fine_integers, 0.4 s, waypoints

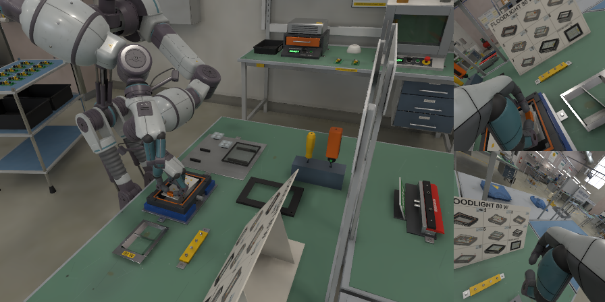R 703 -491 1107, 1 0 -100, 70 -72 1, 4, tips 25 41 133, 27 76 135, 9 54 93. L 591 -344 863, -2 -4 -100, -99 -11 2, 7, tips 24 -39 133, 27 -77 135, 9 -56 78. Base. Camera 1210 -995 1550, -44 73 -51, 87 50 -3
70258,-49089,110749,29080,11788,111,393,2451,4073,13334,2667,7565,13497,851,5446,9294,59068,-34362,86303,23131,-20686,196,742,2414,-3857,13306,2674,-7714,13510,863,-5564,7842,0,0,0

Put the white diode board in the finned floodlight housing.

70229,-49058,110757,29079,11787,112,386,2449,4063,13334,2661,7587,13507,859,5473,9329,58808,-34099,85246,23613,-20392,-166,0,2720,-6044,12184,3036,-5743,12418,862,-5566,7832,-15,5,0
